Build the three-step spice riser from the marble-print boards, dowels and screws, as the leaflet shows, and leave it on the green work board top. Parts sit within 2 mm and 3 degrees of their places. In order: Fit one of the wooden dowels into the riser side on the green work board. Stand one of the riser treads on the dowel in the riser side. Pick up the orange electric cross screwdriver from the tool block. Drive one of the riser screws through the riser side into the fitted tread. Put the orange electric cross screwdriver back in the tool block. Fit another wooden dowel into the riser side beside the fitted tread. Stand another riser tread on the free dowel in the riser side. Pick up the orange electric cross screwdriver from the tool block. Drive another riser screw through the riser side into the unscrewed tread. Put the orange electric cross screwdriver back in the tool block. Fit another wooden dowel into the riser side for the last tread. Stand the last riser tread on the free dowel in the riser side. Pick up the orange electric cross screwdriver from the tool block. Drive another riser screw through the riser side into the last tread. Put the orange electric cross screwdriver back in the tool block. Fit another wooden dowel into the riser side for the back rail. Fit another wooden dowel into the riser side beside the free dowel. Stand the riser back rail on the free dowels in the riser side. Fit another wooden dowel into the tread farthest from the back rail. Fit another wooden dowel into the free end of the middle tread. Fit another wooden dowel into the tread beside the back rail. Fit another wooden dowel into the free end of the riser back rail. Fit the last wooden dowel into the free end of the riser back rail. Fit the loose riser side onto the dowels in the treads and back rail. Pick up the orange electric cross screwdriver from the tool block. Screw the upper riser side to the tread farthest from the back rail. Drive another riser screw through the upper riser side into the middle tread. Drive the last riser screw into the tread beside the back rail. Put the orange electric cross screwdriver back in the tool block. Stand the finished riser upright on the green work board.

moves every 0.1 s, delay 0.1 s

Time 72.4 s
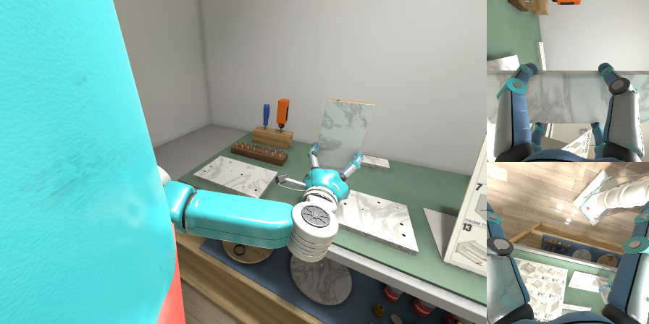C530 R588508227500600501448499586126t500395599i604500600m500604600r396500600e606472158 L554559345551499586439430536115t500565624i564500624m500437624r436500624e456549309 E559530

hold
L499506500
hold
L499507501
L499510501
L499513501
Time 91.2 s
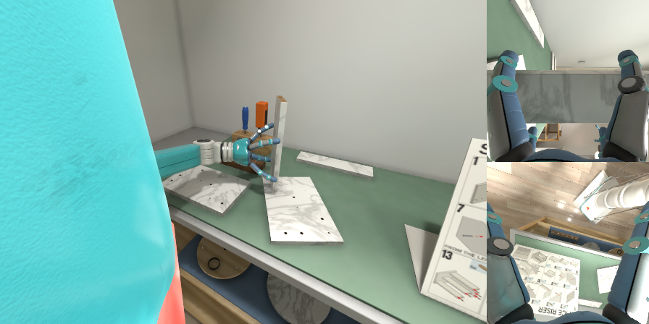C530 R588508227500600501448499586126t500395599i604500600m500604600r396500600e606472158 L524563374600498498501430572126t500587614i587500614m500415615r414500615e435543316 E559530

Lt500499501
hold
hold
hold
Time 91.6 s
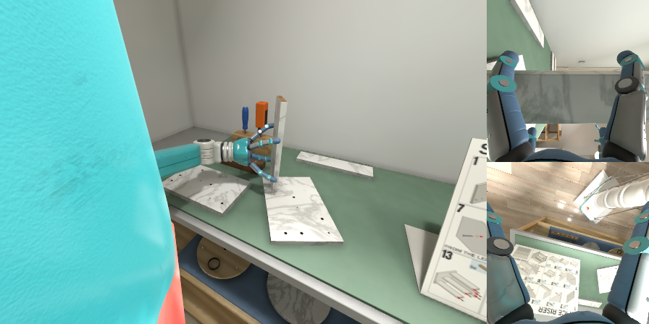C530 R588508227500600501448499586126t500395599i604500600m500604600r396500600e606472158 L524563374600498498501430572126t500586615i586500615m500414615r414500615e435543316 E559530

L497500500
L492501499501500501500
L486501499502499502500
L477499499
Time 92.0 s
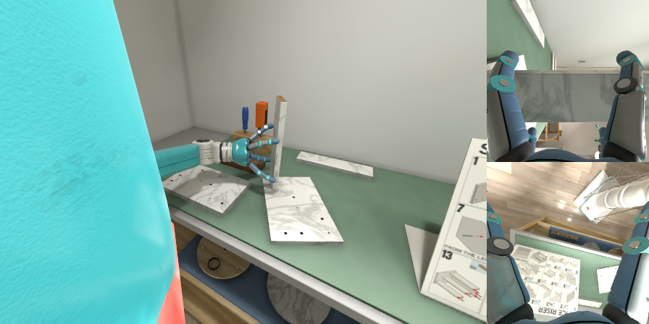C530 R588508227500600501448499586126t500395599i604500600m500604600r396500600e606472158 L523563374600499498501430571126t500586615i586500615m500414615r414500615e434543316 E559530

L472496500
L470495500
L472495500
L479496500
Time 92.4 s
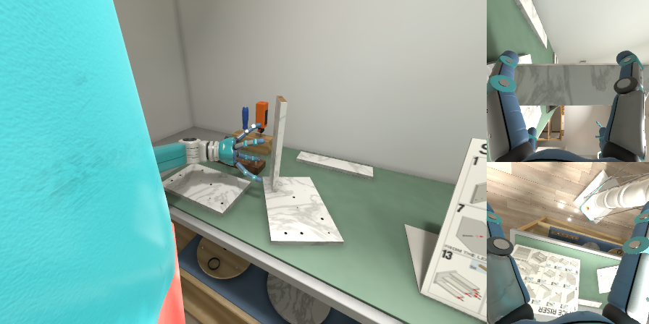C530 R588508227500600501448499586126t500395599i604500600m500604600r396500600e606472158 L512563374600500499501429571126t500586615i586500615m500414615r414500615e427542314 E559530

L488497500
hold
L499498500
hold
